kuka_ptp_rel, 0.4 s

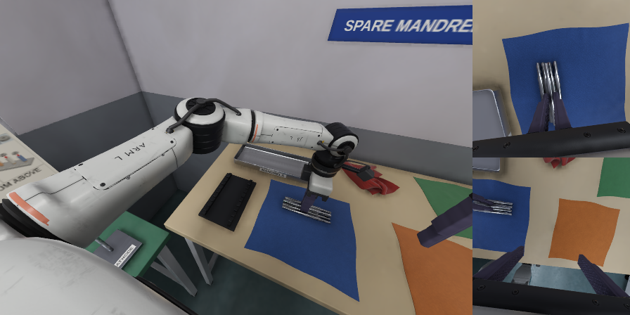R joints 114 62 -98 110 -75 99 -132, 411 -299 1030, 0 0 -100, 0 -100 0, 128. L joints 93 -2 -104 61 -80 79 -26, 512 -45 875, -1 0 -100, -100 -3 1, 11. Torso joints 352. Base. Head 25 40. Camera 147 36 1330, 70 32 -64, 42 -91 0

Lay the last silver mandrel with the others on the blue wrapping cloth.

L: PTP_REL {A1 0.04, A2 0.01, A3 0.01, A4 0.05, A5 0.01, A6 0.03, A7 0.01}
L: GRIP(25.8)
